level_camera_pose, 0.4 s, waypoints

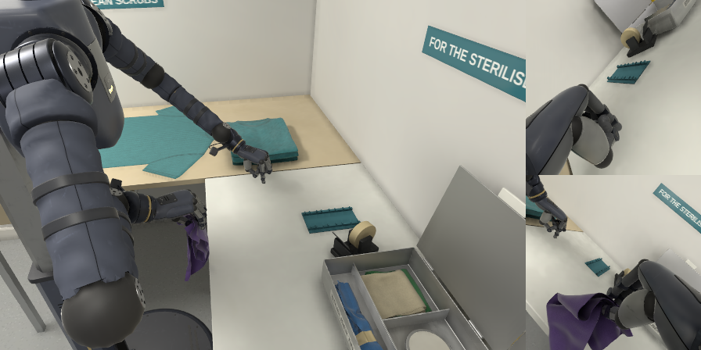R -173 577 659, 36 90 23, 77 -43 47, 1, tips 15 34 125, 22 51 126, 4 50 126, -13 47 122, -28 49 109. L -8 704 1014, 31 94 -15, -85 34 40, 0, tips 21 -45 81, 17 -48 125, 6 -44 74, -10 -40 67, -22 -39 60. Base. Camera 1611, -1 56 83, 100 1 0
R457644415536590523577457547001t500500500i500500500m500500500r500500500l500500500 L498676503531594485415534540000t500500500i500500500m500500500r500500500l500500500 B500500500

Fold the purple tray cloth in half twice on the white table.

R456647415536590523577457547000t501513496i499492497m501496498 L498676504m500500501
